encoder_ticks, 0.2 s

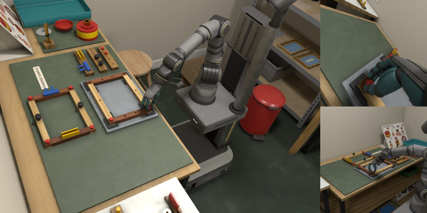R joints -55 -10 -40 115 -12 35 8, 466 94 63, 2 0 -100, 98 22 2, 17, tips 12 23 105, 20 51 105, 5 55 105. Torso joints 328. Base. Camera 983 840 985, -43 -56 -71, -86 50 13
1426,1939,1593,3358,1912,2442,2138,17,12,23,105,20,51,105,5,55,105,328,0,0,2048

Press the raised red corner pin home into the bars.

1426,1939,1592,3356,1913,2443,2137,33,13,16,105,20,62,105,5,63,105,328,0,0,2048
